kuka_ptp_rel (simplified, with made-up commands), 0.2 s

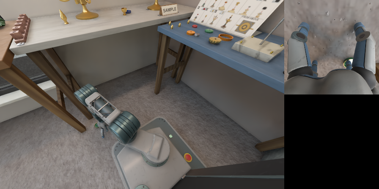R joints -34 14 73 102 0 5 -25, 500 207 24, 0 0 -100, 70 71 1, 160, tips 0 -93 157, 93 0 158, 0 94 157, -94 0 158. Torso joints 13. Base. Head -33 51. Camera 4 122 980, 53 -34 -77, -54 -84 0

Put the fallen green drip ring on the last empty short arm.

PTP_REL {A1 0.44, A2 0.45, A3 -0.52, A4 2.98, A5 0.00, A6 -2.46, A7 -0.90}
